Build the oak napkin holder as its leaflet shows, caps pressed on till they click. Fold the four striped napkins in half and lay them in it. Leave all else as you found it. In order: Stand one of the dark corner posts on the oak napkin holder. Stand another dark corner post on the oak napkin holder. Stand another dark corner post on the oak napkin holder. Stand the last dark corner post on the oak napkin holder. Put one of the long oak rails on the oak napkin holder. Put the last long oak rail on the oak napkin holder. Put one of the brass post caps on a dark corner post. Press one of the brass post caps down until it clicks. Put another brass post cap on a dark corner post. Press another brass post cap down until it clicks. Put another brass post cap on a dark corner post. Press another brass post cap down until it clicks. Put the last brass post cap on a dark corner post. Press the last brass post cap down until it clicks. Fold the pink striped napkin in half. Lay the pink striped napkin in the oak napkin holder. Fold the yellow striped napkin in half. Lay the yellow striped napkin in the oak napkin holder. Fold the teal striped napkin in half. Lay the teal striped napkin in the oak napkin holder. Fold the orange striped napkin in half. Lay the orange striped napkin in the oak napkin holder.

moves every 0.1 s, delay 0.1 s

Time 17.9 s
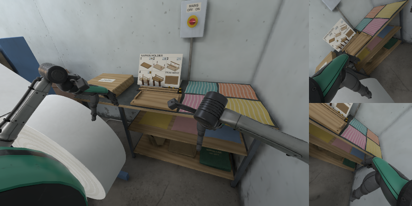C533 R539593329500600500554500584096t515488623i521606624m504606625r487607622l472604602e588556250 L443573356499600500446500416096t515512623i521394624m504394625r487393622l472396602e390571278 E533526

hold
R500496500e502487500 L500496499e503502502
R499487500e503465499 L500488499e509503505
R500478500501500500500e502447497 L500479500501500500500e512497506
R499473499e500443496 L500475499e511490505
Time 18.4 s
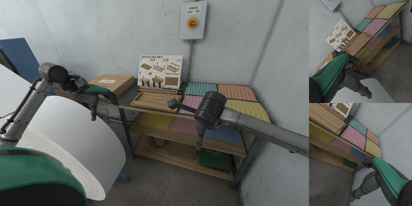C533 R539592330500600500554500584096t515488623i521606624m504606625r487607622l472604602e589553251 L444573357500600500446500416096t515512623i521394624m504394625r487393622l472396602e393575280 E533526

R500476498e498448496 L500476499e510488505
R500481499e496456496 L500481500e510489504
R501489501e496467498 L501489501e509495503
R500497501e497482500 L501497501499500500500e507501502
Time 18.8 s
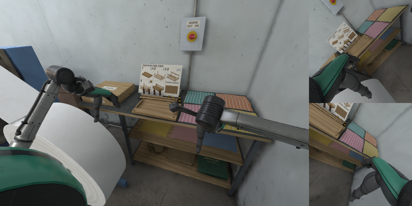C531 R542594334500600500554500584096t515488623i521606624m504606625r487607622l472604602e591542253 L446575360500600500445500416096t515512623i521394624m504394625r487393622l472396602e400582287 E533526

Le504504502
hold
hold
hold
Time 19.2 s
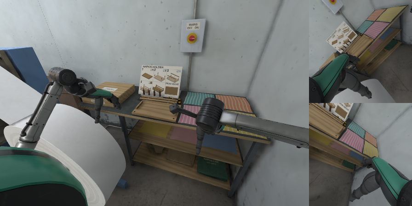C531 R542595334500600500554500584096t515488623i521606624m504606625r487607622l472604602e591539253 L447576361500600499445499416096t515512623i521394624m504394625r487393622l472396602e402583287 E533526

hold
B503501501
B507503502
B511504503
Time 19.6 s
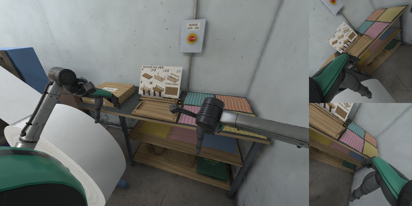C531 R542594334500600500554500584096t515488623i521606624m504606625r487607622l472604602e591539253 L447575361500600500445500416096t515512623i521394624m504394625r487393622l472396602e402583288 E533526

R501501503499500500500 B514506504
B518507505
B522509506
B525510507
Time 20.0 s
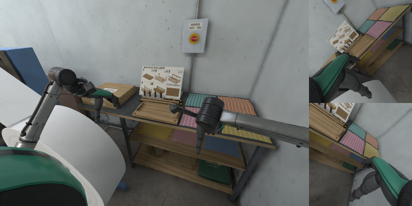C531 R542595334500600500554501584096t515488623i521606624m504606625r487607622l472604602e591539253 L447575361499600500445499416096t515512623i521394624m504394625r487393622l472396602e402583288 E533526

B529512508
B532513508
B535514509
B537514510
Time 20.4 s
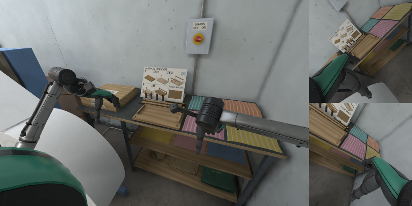C531 R542594334500600500554501584096t515488623i521606624m504606625r487607622l472604602e590539251 L447575361500600500445499416096t515512623i521394624m504394625r487393622l472396602e401583286 E533526

B539515511
B541517511
B543518512
B544518512
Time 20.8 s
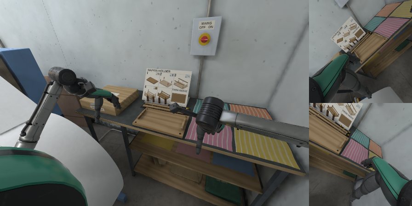C531 R542594334500600500554500584096t515488623i521606624m504606625r487607622l472604602e590539251 L447575361499600500445500416096t515512623i521394624m504394625r487393622l472396602e401583286 E533526

B545518513
R500500499 B546519513
B547519513
B547519512
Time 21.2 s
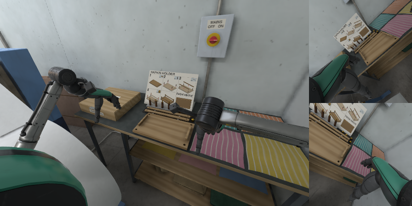C531 R542595334500600500554501584096t515488623i521606624m504606625r487607622l472604602e590539250 L447575361499600500445499416096t515512623i521394624m504394625r487393622l472396602e401582285 E533526

B547519513
B546519513
B545518512
B544517512
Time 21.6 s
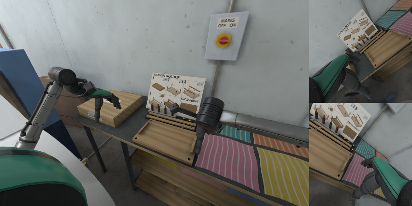C531 R542595334500600499554501584096t515488623i521606624m504606625r487607622l472604602e590539250 L447575361500600500445499416096t515512623i521394624m504394625r487393622l472396602e401582285 E533526

B542517512
B540517511
B538516510
B536514510
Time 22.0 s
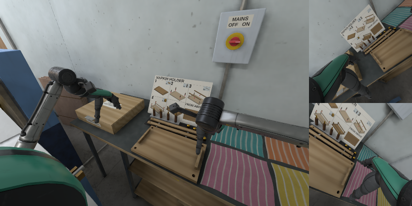C531 R542595334500600499554501584096t515488623i521606624m504606625r487607622l472604602e590539253 L447575361499600500445499416096t515512623i521394624m504394625r487393622l472396602e401582287 E533526

B533513509
B530512508
B527511507
B524509507
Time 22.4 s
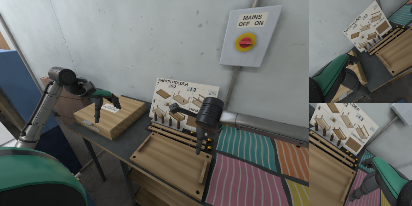C531 R542595334500600499554501584096t515488623i521606624m504606625r487607622l472604602e590539251 L447575361499600499445499416096t515512623i521394624m504394625r487393622l472396602e401582286 E533526

B521508506
R500499499 B517507505
B513505503
B509503502
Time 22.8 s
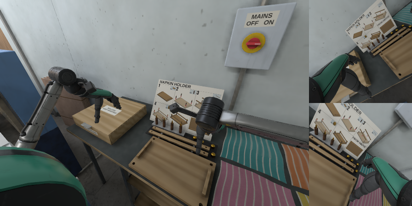C531 R542595334500600499554501584096t515488623i521606624m504606625r487607622l472604602e590538252 L447576361499600499445499416096t515512623i521394624m504394625r487393622l472396602e401582286 E533526

B505502501
hold
hold
hold
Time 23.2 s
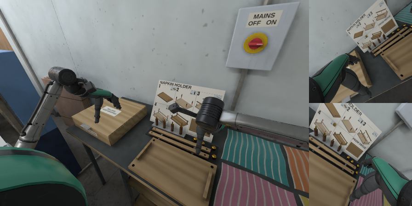C531 R542595334500600499554501584096t515488623i521606624m504606625r487607622l472604602e590539253 L447575361500600500445499416096t515512623i521394624m504394625r487393622l472396602e401582287 E533526

hold
hold
E495506
E479523
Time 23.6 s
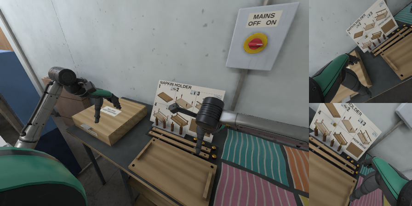C531 R542595334500600500554501584096t515488623i521606624m504606625r487607622l472604602e590539253 L447575361499600500445499416096t515512623i521394624m504394625r487393622l472396602e402582287 E533526

E461543
E453551
E464539
hold
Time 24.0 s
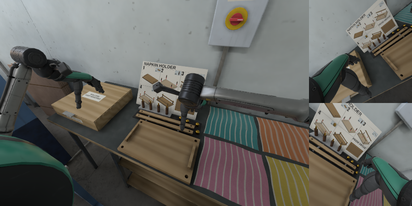C540 R526591340500600500541501591096t515488623i521606624m504606625r487607622l472604602e586535267 L428572353500600500458499409096t515512623i521394624m504394625r487393622l472396602e394579274 E525535

hold
hold
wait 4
Lr500502500
Li501500500m501500500r500520501l501508504
